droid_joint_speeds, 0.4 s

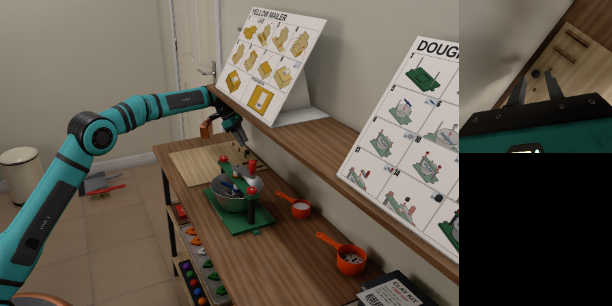R joints -31 41 55 -27 72 -110, 986 445 65, 40 -27 -88, -55 -84 0, 38. Base. Camera 557 -900 722, 23 86 -45, 96 -27 -2

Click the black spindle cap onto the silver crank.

[0.02, 0.03, 0.08, -0.01, -0.10, 0.03, 0.66, 0.000, 0.000, 0.000]
